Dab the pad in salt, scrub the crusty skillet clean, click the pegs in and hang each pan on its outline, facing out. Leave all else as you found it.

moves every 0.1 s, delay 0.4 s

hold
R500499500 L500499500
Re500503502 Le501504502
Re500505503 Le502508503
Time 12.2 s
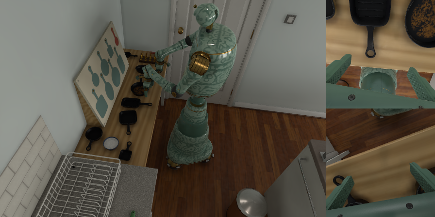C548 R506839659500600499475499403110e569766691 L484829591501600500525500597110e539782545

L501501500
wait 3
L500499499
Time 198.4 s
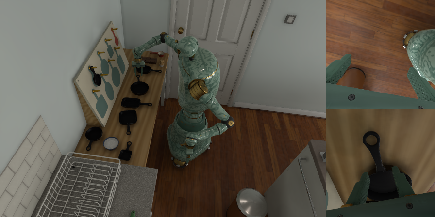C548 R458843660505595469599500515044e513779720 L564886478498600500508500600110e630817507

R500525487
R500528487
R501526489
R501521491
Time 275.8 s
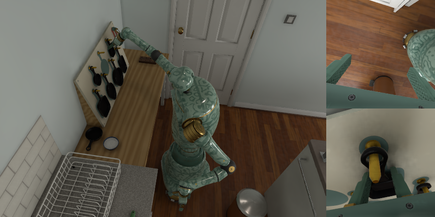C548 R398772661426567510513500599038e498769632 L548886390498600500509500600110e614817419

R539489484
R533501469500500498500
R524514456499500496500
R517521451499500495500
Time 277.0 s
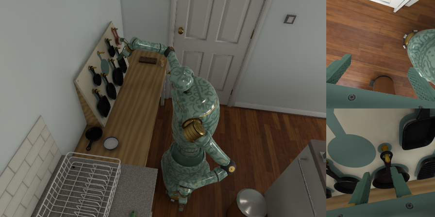C548 R422781627433573510514499599038e522767643 L548886390498600500509500600110e614817419

hold
hold
hold
hold
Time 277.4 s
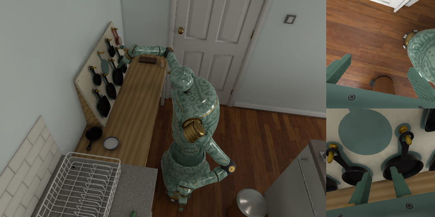C548 R423786617435576509514499599038e521768642 L548886390498600500509500600110e614817419

hold
R499500501
hold
hold
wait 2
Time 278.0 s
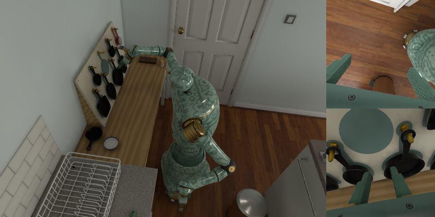C548 R423786617435576509513500599038e521768642 L548886390498600500509500600110e614817419

B499497498
B498491495
B496484491
B494478487
B492472484
R501499500 B491466481
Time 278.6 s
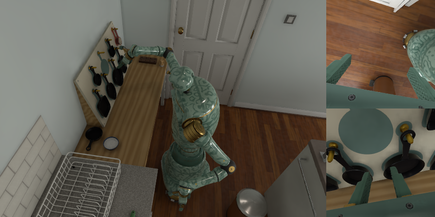C548 R424786618435576509514499599038e521768644 L548886391498600500509500600110e614817420

B490462479
B489458476
B488455474
B487453473
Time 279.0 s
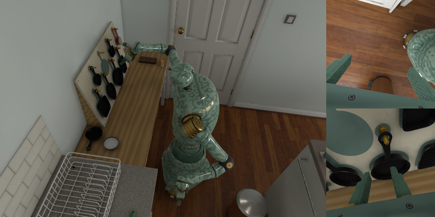C548 R429786634436576512518499598038e529768658 L544886403498600501513500599110e611817430

B487452473
B487452473
B487452473
B487454473
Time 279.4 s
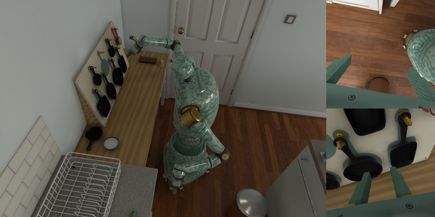C548 R441786662437576516525500597038e543768680 L539886423498600501520500598110e608817446

B488456474
B489460477
B490464480
B491468482
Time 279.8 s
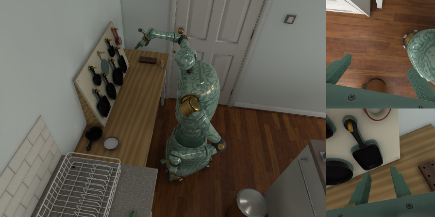C548 R457787693438576521532500595038e559768702 L535886447498600501528500596110e605817464

B493474485
B495480488
B497486492
B498493496
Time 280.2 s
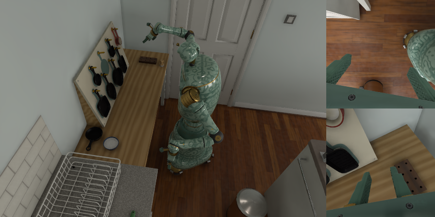C548 R471787718440576525538500592038e574768719 L533886467498600501534500594110e605817478

hold
hold
hold
hold
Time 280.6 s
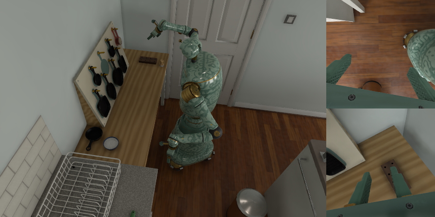C548 R479787729441576527541500591038e579768725 L533886476498600501537500593110e604817484

hold
hold
L499499499
L494494498500502501500
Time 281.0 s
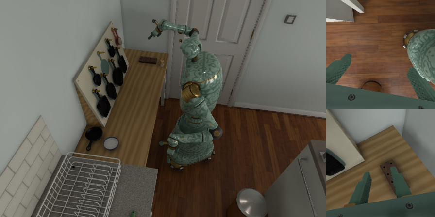C548 R479786729441576527541500591038e579768725 L533886476498600501537500593110e604817484

L486487496501504502483
L477478493502507503500
L469471491502509504460
L465467491502511505460
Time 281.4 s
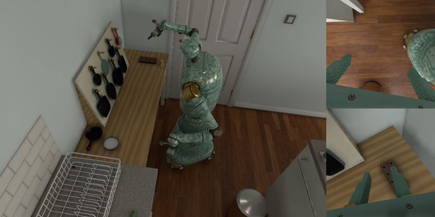C548 R479786729441576527541500591038e579768725 L532885476498600501537500593110e604816483

L463466492503512505479e474491475
L462465492504514505500e471490476
L461465492504515505500e469488476
L461466493504515505500
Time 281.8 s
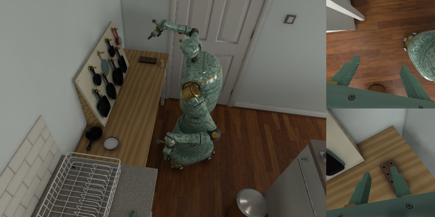C548 R479786729441576527541500591038e579768725 L521875473493600504548500588053e596812473

L461467494504515505500
L460467493504515505500
L459469493504515504500
L458470492504514503500
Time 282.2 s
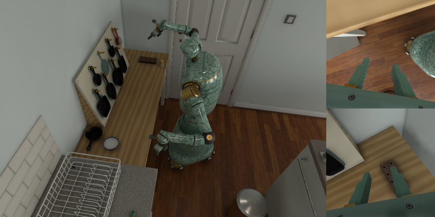C548 R479786729441576527541500591038e580768725 L505860470488599511565500576044e583807463

L459472490504513503500
L461474489504511503500
L465477490504509502500
L473482492503506502500
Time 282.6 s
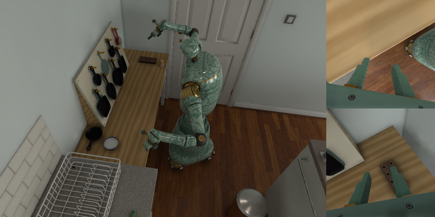C548 R479786729441576527541500591038e580768725 L488847467485597520580500560044e566799455

L481488494501504502500
L491494497500502501500
hold
hold
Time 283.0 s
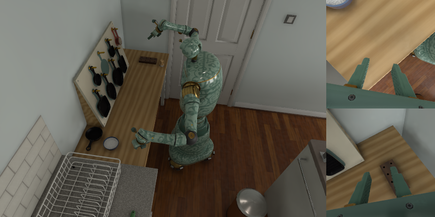C548 R479786729441576527541500591038e580768725 L472836463486595528588499547044e551787451

hold
hold
Le500509502
Le498521505
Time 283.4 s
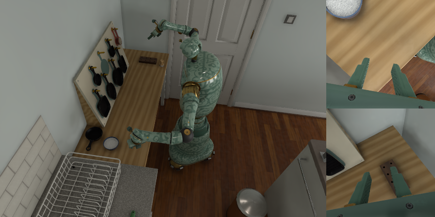C548 R479786729441576527541500591038e579768725 L468834462486595529590500544044e548784451

Le496527507
L500500500e494529509
Le493531512
L499499500e491530514
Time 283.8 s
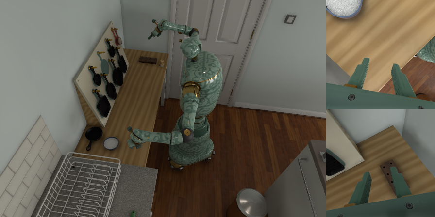C548 R479786729441576527541500591038e580768725 L468834462486595529590500545044e548788452

Le489528515
Le488526516
Le490521514
hold
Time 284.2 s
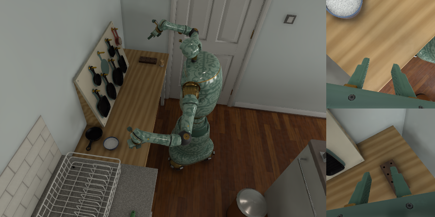C548 R479786729441576527541500591038e579768725 L468834462486595529590500545044e545801457

hold
hold
B500503497
B501510487
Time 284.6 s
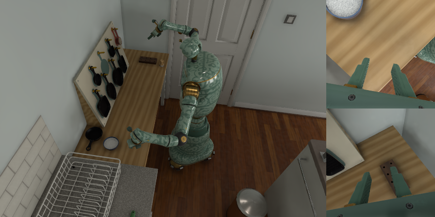C548 R479787729441576527541500591038e579768725 L468834462486594529590500545044e541809462

B502520472
B504531458
B506541446
B507548437
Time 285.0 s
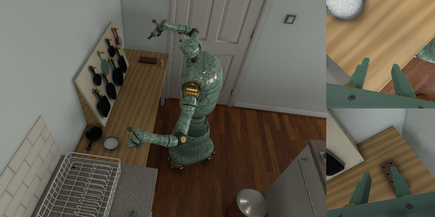C548 R480787729441576528542500591038e581768723 L467834462486595529590500544044e539809461

B508553429
B509555425
B509556425
B508554428
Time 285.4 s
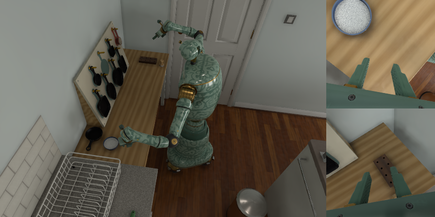C548 R496787728445576535554500584038e597768708 L448834465490595531595500532044e516809454

B508550433
B507544441
B505536452
B503527465
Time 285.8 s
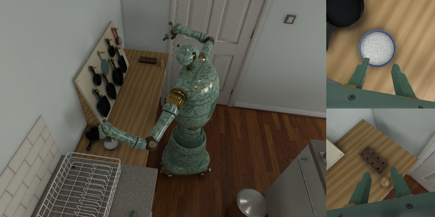C548 R521787723454576546571500571038e616768680 L418834476497595532599500510044e482809451

B502516479
hold
hold
hold
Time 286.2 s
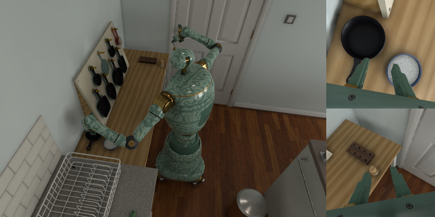C548 R539786715462576553581500558038e625768660 L397834489503595532600499494044e459809453

hold
hold
hold
hold
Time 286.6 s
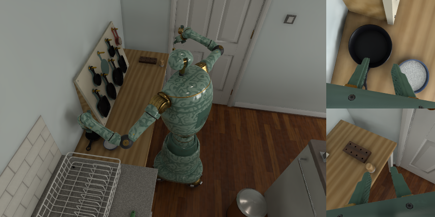C548 R542787714463576554583500556038e626768658 L394834491503595532600500492044e456809453

hold
hold
L497503495
L493507489
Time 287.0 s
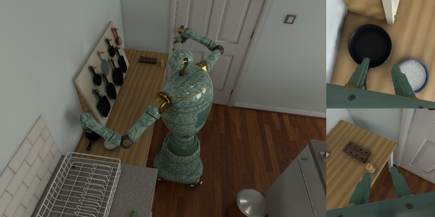C548 R541787714463576554583500556038e625768658 L394834491503595532600500492044e456809453

L488511482e498499502
L484514477e496498503
L483515476
L484515477
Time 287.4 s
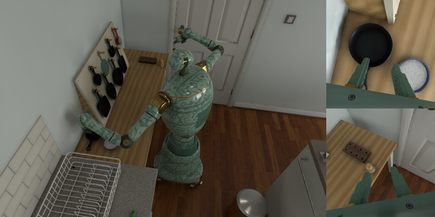C548 R542787714463576554583500556038e625768658 L392835489503595532600500492044e456809454

L487512482500499501500
L491508487
L495503494
hold
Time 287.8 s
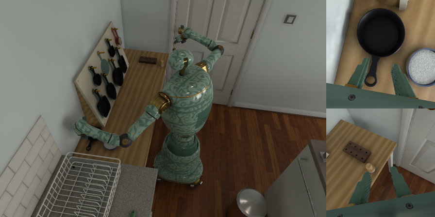C548 R541787714463576554583500556038e626768658 L386842479504594533600499492044e454809456

L500500500
hold
L501501500
L502508504
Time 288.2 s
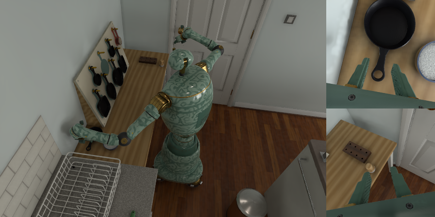C548 R541786714463576554583500556038e626768658 L383844476503594533600500492044e452809458

L504517508500501500500
L505525511
L504528512500501500500
L503525511e504516514
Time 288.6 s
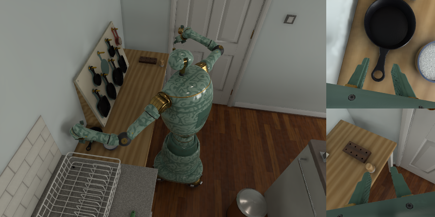C548 R541786714463576554583500556038e626768658 L384845477502594533600500493044e453810458

L502519510
L501512510
L501509510
L501508508
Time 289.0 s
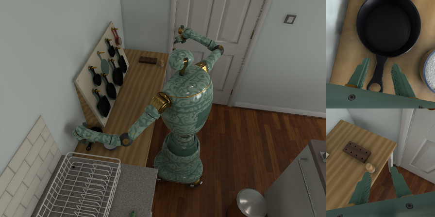C548 R541786714463576554583500556038e626768658 L385856481503595532600500491044e455817463

L501507505
L501507503
hold
hold
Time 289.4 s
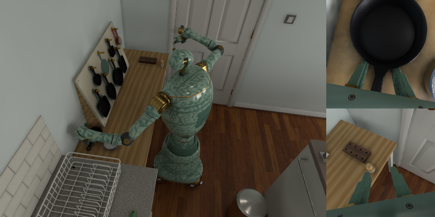C548 R541786714463576554583500556038e625768658 L385861485503595532600500491044e456819466

hold
L501507503501500500460
L501507503501500500460
L501507503501500500460
L500507502501500500490
L500507502501500500490
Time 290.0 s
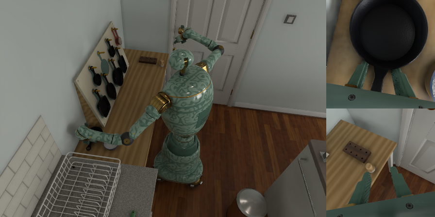C548 R542787714463576554583500556038e625768658 L385861485503595532600500491044e455819466

L500507502501500500490
L500505502
L500498502
L500489501
L500478499500501500500
L502470498499504501500
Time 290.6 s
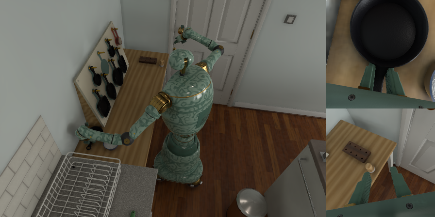C548 R542787714463576554583500556038e626768658 L386861485503595532600500491019e455819466

L504470495498509501500
L505473494496513501500e495486491
L506474494495516501500e495484489
L507474495495517502500e497478482
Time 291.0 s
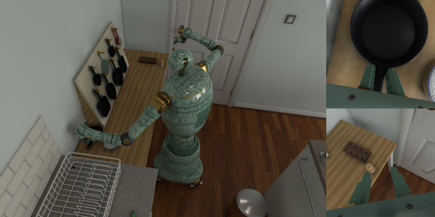C548 R541786714463576554583500556038e626768658 L386856485503595531599500489019e455816463

L509475497495517502500e498476481
L510474500494517502500e499474481
L511475504494518503500e500475482
L512475507495518504500e500478485
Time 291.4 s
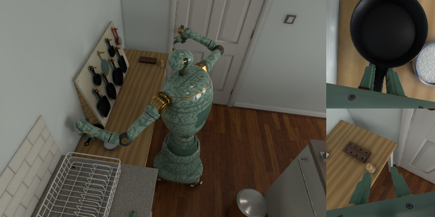C548 R541787714463576554583500556038e625768658 L388846483507597522595500469019e453809457

L513475509495517504500
L513475512495517504500
L514475516495517505500e498477491
L515475519495517505500e498475491
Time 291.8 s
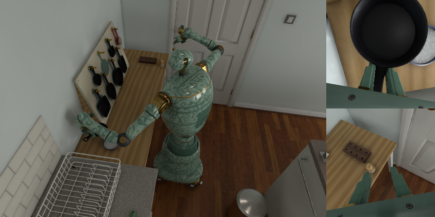C548 R541786714463576554583500556038e625768658 L392836484506599510584500446019e453800450

L517475523495517506500e496478495
L517475527496517506500e493478499
L517475531496517507500e491475501
L517475534496517508500e489479505
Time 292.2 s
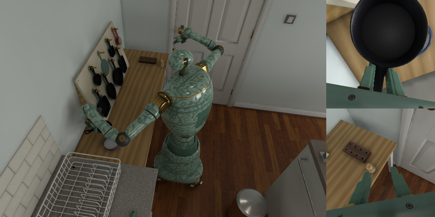C548 R541786714463576554583500556038e625768658 L397827489499600500568500427019e452791447

L517476536497515508500e485491514
L516477537497514508500
L515477542498514508500
L515475546498514509500e476496533
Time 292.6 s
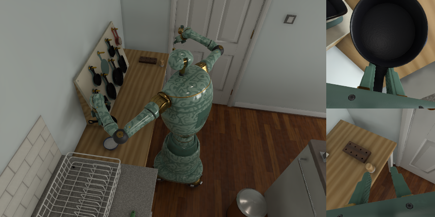C548 R541786714463576554583500556038e625768658 L404818501488599493548500412019e449783448

L516474549498514510500e475486537
L515473550499513510500e476479539
L513474550499512510500e479474541
L511474551499511510500e481473543
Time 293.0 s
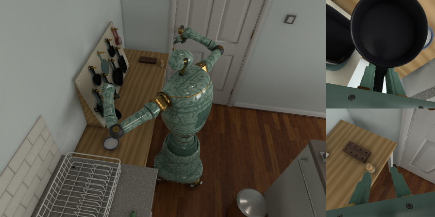C548 R541786714463576554583499556038e625768658 L411809518473596492529500404019e440783459

L509473551500510511500e485471544
L506473552500510511500e489469544
L503472552501509511500e495465545
L501471551501508511500e499467544
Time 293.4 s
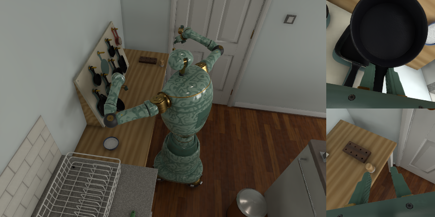C548 R541786714463576554583500556038e625768658 L416800539457590495511499401019e431773477

L498469550501507511500e503467542
L494468550501507512500e505473540
L489466549502506512500e506483538
L485464546503505513500
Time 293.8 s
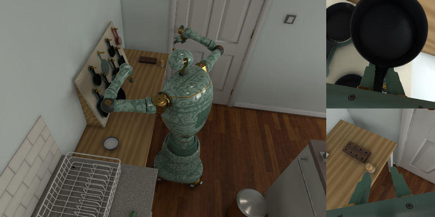C548 R541786714463576554583500556038e625768658 L418790561442582501498499400019e428759496

L481463541503503513500
L478465536502502512500
L480470528502502510500
L485478518502502507500
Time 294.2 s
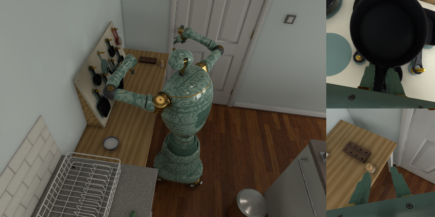C548 R541786714463576554583500556038e626768658 L414777581429570507489499401019e430751512

L492486509501501504500
L497493502
hold
hold
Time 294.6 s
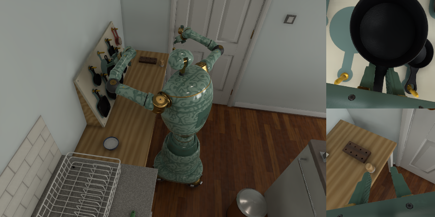C548 R541787714463576554583500556038e626768658 L406765595419558511487500401019e432753523

hold
hold
L501497499
L502496499
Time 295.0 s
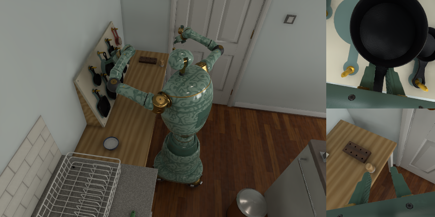C548 R541787714463576554583500556038e626768658 L404763597418556511486499401019e433753524

hold
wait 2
L502502509
L503506520
L504510530
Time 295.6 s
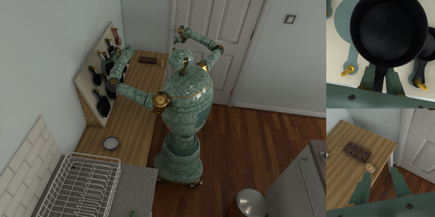C548 R541787714463576554583500556038e626768658 L405762597418556511486500401019e433753524

L504512535
L500512532
L495510525
L488507515
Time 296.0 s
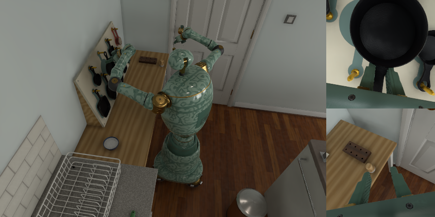C548 R541787714463576554583500556038e626768658 L405765604418556511486500401019e435755530

L483505507
L479503503
L479503502500500500500
L484504501
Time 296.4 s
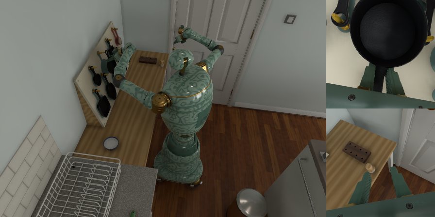C548 R541787714463576554583500556038e626768658 L402771615418556511486499401019e439759540

L491504500
L496502499
hold
hold
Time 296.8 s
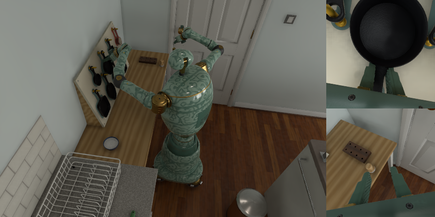C548 R541787714463576554583500556038e626768658 L394774617418556511486500401019e439760540

L501499500
L500500500500500499518
hold
L501500500
hold
